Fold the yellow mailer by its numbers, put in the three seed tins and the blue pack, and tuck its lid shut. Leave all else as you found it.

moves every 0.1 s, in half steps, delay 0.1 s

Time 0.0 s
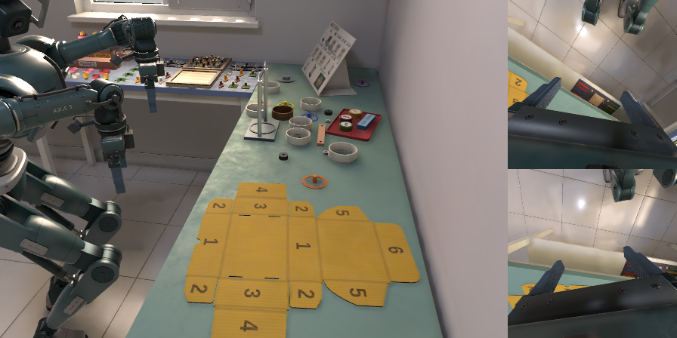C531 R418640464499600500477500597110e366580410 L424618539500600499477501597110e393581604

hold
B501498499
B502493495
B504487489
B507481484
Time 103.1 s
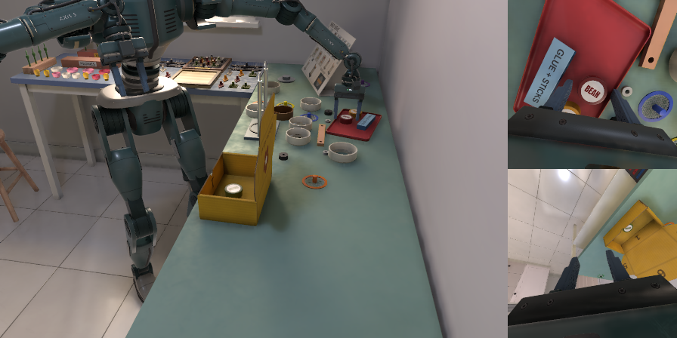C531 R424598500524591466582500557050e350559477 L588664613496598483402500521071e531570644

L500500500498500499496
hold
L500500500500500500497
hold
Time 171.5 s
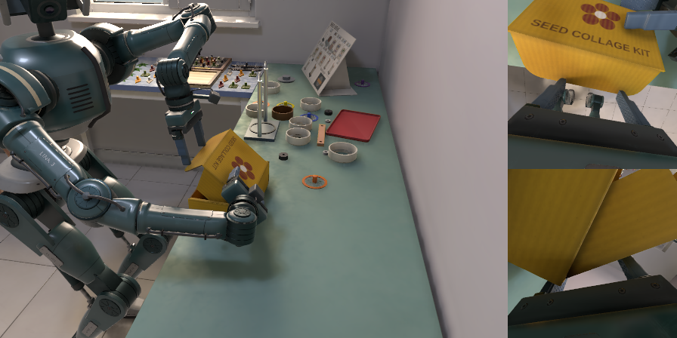C531 R495647467507515599440422517082e418625419 L462633484517599496474500403094e460564559

R498502499500498500500 L515526497498500496500
R500504500498498496500 L519524495
R499502502498498496500 L522522494
R497502500497498498500 L522520494501500498500
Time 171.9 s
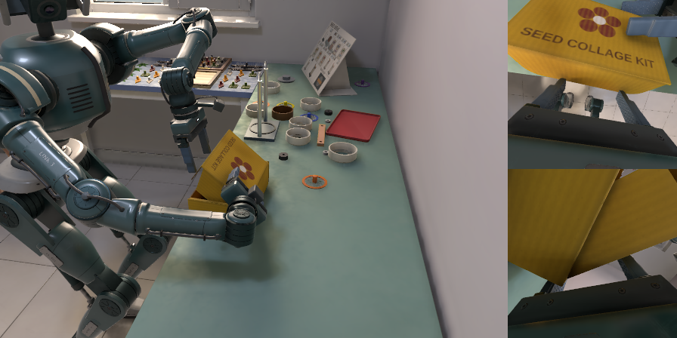C531 R495647467507516599439423517082e419624419 L465637484518598495474500403094e461566559

R497502500495496496500 L519516495
L512508497
L506502499
hold
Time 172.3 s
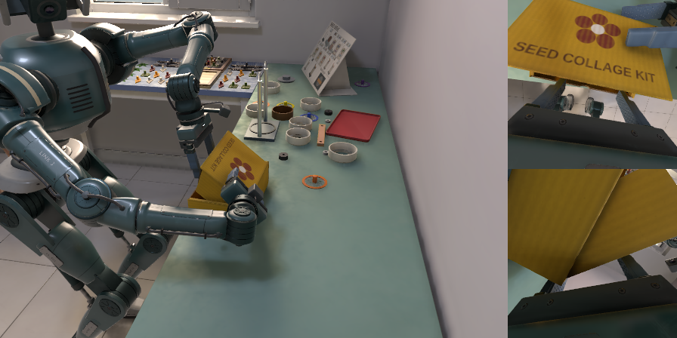C531 R495647467505518598437424517082e419624419 L468640483519598495474500403094e461569558

hold
hold
R497502500495496496500 L500510500500500500500
R493504500492494491500 L498522499
R494506501490494490500 L497526500500500497500
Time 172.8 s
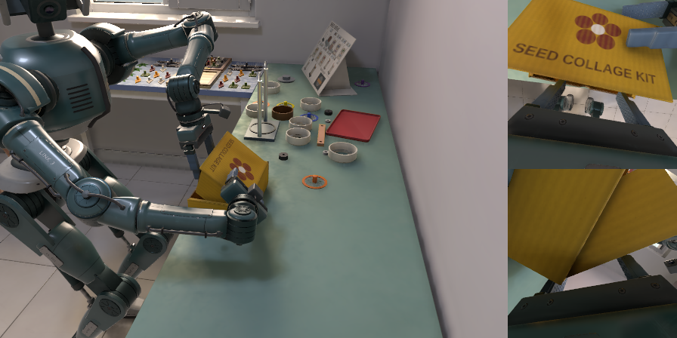C531 R494648467504521598434427518082e419623419 L468642483518598495474500403094e461570557

R496508499490494490500 L496522502
R497508500490494490500 L494516501498500496500
R496508502492494491500 L496512502499500494500
R496508502490494490500 L496506502498500493500
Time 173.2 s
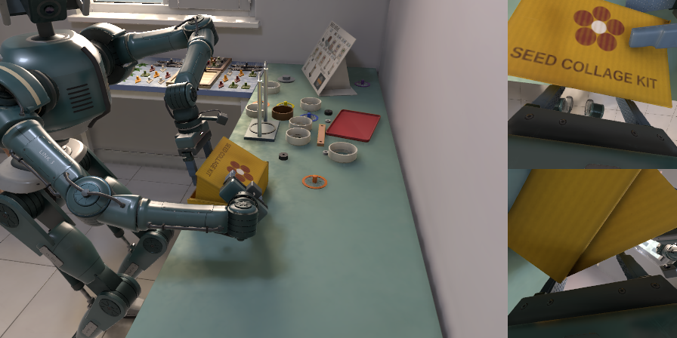C531 R493649467501527596428433519082e419622419 L467646483522597495474500403094e462571557

R496510502490494490500 L497502500496500492500
R497510500490494490500 L497500500497500490500
R497512500490496490500 L497500500497500488500
R497514500490496493500 L497498500497500488500
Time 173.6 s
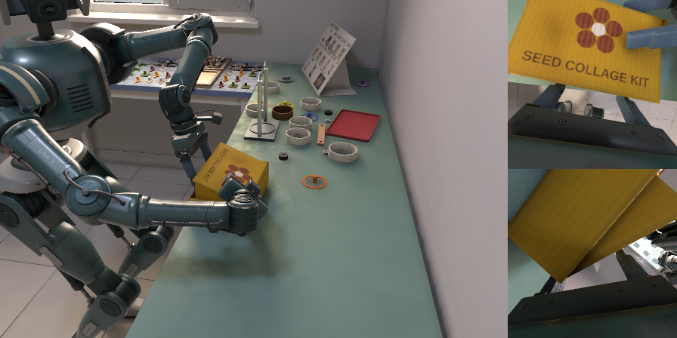C531 R493651467500534594422441521082e419622418 L466646483529595492474500403094e461570557

R496514502492496494500 L499498502497500490500
hold
R497508500 L502500501
hold
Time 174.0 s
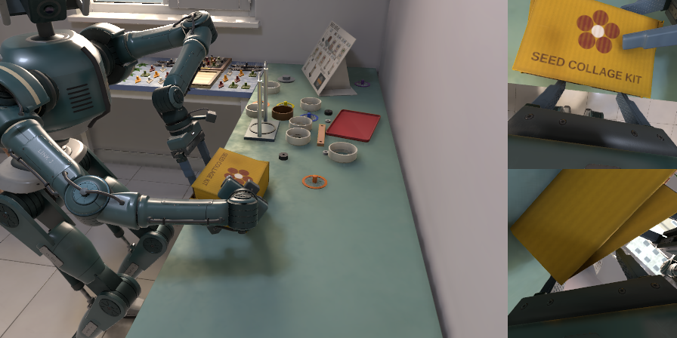C531 R493652468499537593420444522083e419622418 L465646484533594491474500404094e461569557

hold
hold
R498506499494498498500 L492496501
R500508497494498495500 L480488507502500501500
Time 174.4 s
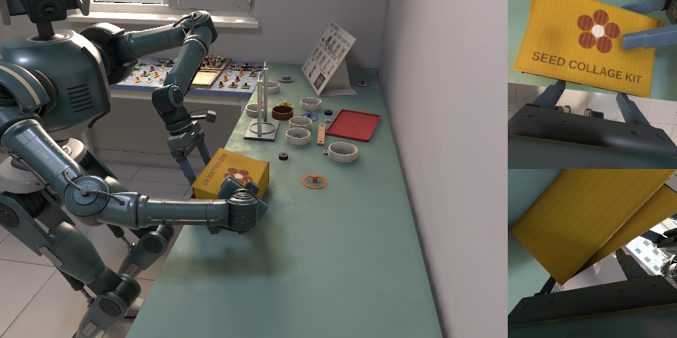C531 R493652467499538592419445522082e419622417 L464646484533594491474500404094e461568557

R500510497494498495500 L486464522505500514500
R500510500495498496500 L504446534508500529500
R502508501497498498500 L544462534509498535500
R502508501 L573492526510500533500
